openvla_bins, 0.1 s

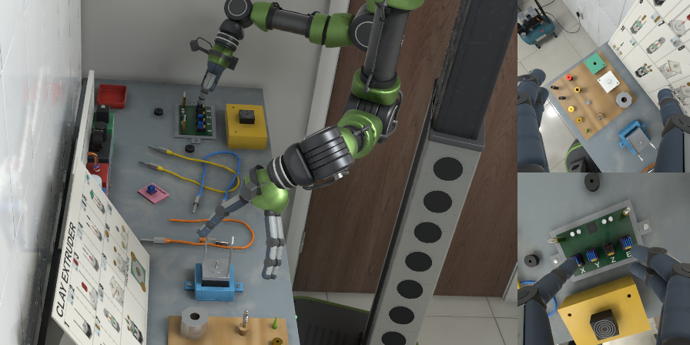R -142 -212 2222, -37 71 60, 19 -58 80, 62, tips 0 -40 145, 12 39 146, -12 39 146. L -38 135 1469, -43 89 12, -79 -44 43, 126, tips 0 75 145, 12 -74 147, -12 -74 147. Base. Camera 1281, 12 -79 -60

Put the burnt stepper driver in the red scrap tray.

126 129 132 120 160 137 98 128 135 126 128 122 127 128 122 127 128 128 128 128 128 128 255 128 128 128 128 128 128 128 128 128 128 128 128
